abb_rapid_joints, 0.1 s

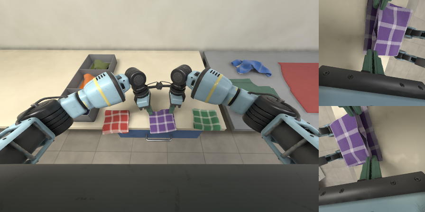R joints 87 17 -75 75 79 -91 -35, 508 -62 838, -20 14 -97, 98 0 -21, 2. L joints 84 20 -73 80 80 -86 -33, 499 47 839, -17 -24 -95, -98 -1 18, 2. Torso joints 447. Base. Head 0 54. Camera 163 0 1351, 59 0 -81, 0 -100 0
T_ROB_R: MoveAbsJ [86.5,17.5,-74.8,75.1,79.3,-90.6,-34.9], vmax, fine, tool0;
T_ROB_R: g_MoveTo 2.2;
T_ROB_L: MoveAbsJ [84.1,19.7,-72.8,80.1,79.6,-85.8,-32.5], vmax, fine, tool0;
T_ROB_L: g_MoveTo 2.2;
Set_torso [446.9];
Set_base [0.0,0.0,0.0];
Set_head [0.0,53.9];

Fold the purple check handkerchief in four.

T_ROB_R: MoveAbsJ [86.0,16.5,-75.0,72.6,79.1,-90.0,-36.3], vmax, fine, tool0;
T_ROB_R: g_MoveTo 0.0;
T_ROB_L: MoveAbsJ [84.1,19.0,-73.5,77.7,80.1,-85.1,-34.0], vmax, fine, tool0;
T_ROB_L: g_MoveTo 0.0;
Set_base [0.1,0.0,0.0];
